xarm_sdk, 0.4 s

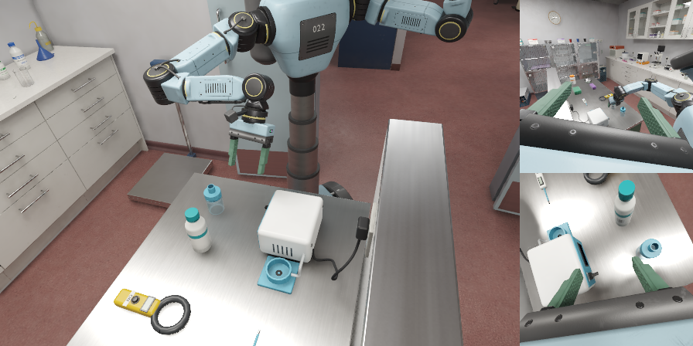R 408 -421 196, 28 -40 -87, -82 -58 1, 82. L 325 101 630, 26 -96 -7, -94 -24 -25, 110. Camera 1078 -641 763, -71 27 -65, 43 90 -9
right.set_servo_cartesian([408.3, -420.7, 195.6, 179.7, -29.0, -54.5])
right.set_gripper_position(633)
left.set_servo_cartesian([324.5, 101.0, 630.1, -105.8, -75.2, -149.6])
left.set_gripper_position(850)

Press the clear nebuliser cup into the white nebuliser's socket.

right.set_servo_cartesian([330.6, -466.5, 164.3, 178.2, -41.9, -67.5])
